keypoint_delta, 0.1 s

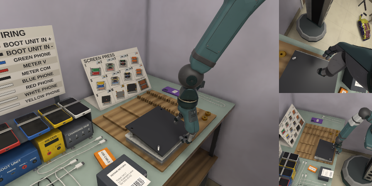R 159 444 557, -27 80 53, 37 60 -71, 45, tips 15 16 124, 24 77 125, 6 77 125. Base. Camera 563, 0 46 89, 100 -1 0

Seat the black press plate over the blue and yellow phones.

R511501518459501472488504482t500500500i500500500m500500500 B500500500
